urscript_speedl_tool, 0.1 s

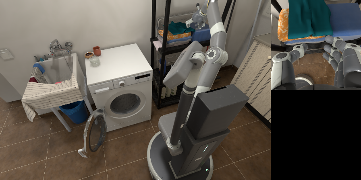R 463 531 1277, -9 77 63, 99 0 14, 49, tips 0 -37 176, 30 35 178, 0 35 178, -30 35 178. Camera 1677, -4 71 70, 100 6 0

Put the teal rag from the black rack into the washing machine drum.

speedl(in_tool([0.004, 0.000, 0.007, 0.00, 0.00, 0.00]), a=5)
rq_move(172)
set_thumb([0.000, 0.000, 0.000])
set_index([0.000, 0.000, 0.000])
set_middle([0.000, 0.000, 0.000])
set_ring([0.000, 0.000, 0.000])
